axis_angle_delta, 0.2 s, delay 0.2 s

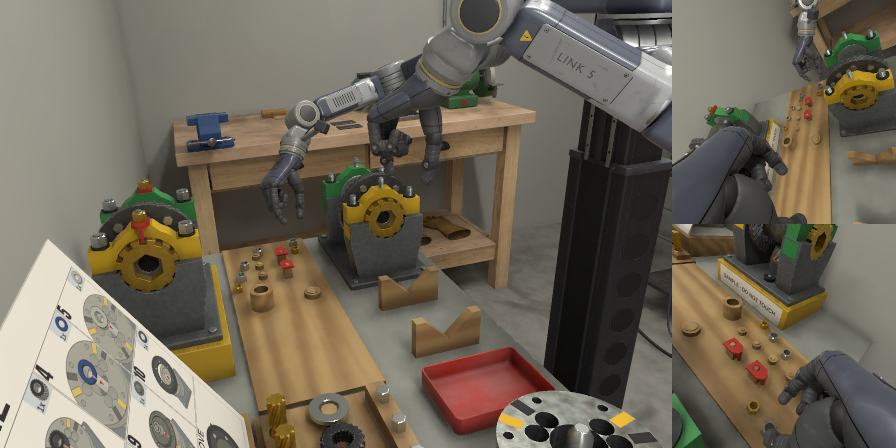R 525 -236 72, -14 31 -94, 91 41 0, 16, tips 15 25 124, 16 69 126, 6 43 74, -10 40 66, -21 39 59. L 439 200 289, 0 0 -100, -50 87 0, 27, tips 15 -17 124, 15 -76 125, 6 -43 74, -10 -40 66, -22 -39 60. Base. Camera 720 835 505, -25 -89 -39, -96 29 -5

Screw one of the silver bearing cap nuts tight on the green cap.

right position: 0.1 -0.1 -1.7; rotation: 0.53 0.24 -0.81 1.7; gripper: 1.6; thumb: 0.0 0.0 0.0; index: 0.0 0.0 0.0; middle: 0.0 0.0 0.0; ring: 0.0 0.0 -0.1; little: 0.0 0.0 -0.1
left position: 0.0 0.0 0.0; rotation: -0.96 0.23 -0.13 0.1; gripper: 2.7; thumb: 0.0 0.0 0.0; middle: 0.0 0.0 0.0; ring: 0.1 0.0 0.0; little: 0.0 0.0 0.0
base: 0.0 0.0 0.0
